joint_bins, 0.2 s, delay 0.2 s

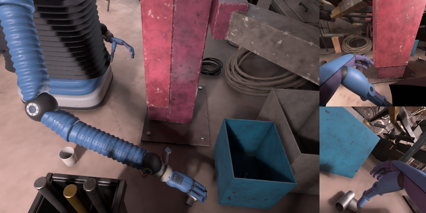R joints 40 37 -6 62 26 -16 26, 849 -711 128, 42 0 -91, 82 -42 38, 82, tips 15 -8 141, 23 90 142, 6 89 142, -11 90 137. L joints -10 23 -24 134 -9 -27 64, 391 49 266, 27 -67 -69, -96 -22 -16, 116, tips 15 27 139, 23 -111 142, 6 -111 142, -11 -112 137. Torso joints 29. Camera 744 -1084 1011, -6 70 -72, 100 9 0

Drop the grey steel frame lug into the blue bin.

130 131 125 122 153 121 131 181 128 128 128 128 128 128 128 128 128 128 128 128 128 128 128 128 128 128 128 255 128 128 128 128 128 128 128 128 128 128 128 128 128
